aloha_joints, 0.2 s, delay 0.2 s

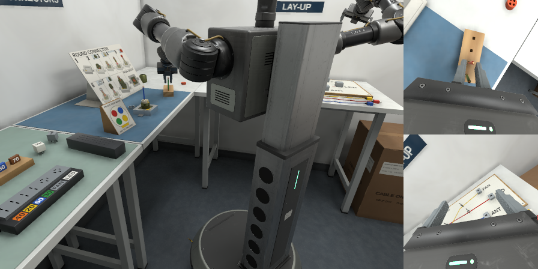R joints 76 141 -40 107 -71 -9 -40, 106 -814 1259, 45 -75 -47, -89 -35 -29, 110. L joints 106 -2 -126 65 -39 9 -44, 716 -13 936, 42 -26 -87, -52 -85 0, 21. Torso joints 683. Base. Camera -505 700 1292, 70 -56 -45, -62 -79 1
[1.858, -0.036, -2.201, 1.142, -0.683, 0.165, -0.766, 0.19, 1.320, 2.456, -0.706, 1.875, -1.248, -0.148, -0.701, 1.00, 0.683, 0.000, 0.000, 0.000]

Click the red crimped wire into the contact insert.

[1.855, -0.035, -2.201, 1.144, -0.682, 0.161, -0.767, 0.00, 1.320, 2.456, -0.706, 1.876, -1.248, -0.149, -0.701, 1.00, 0.683, 0.000, 0.000, 0.000]
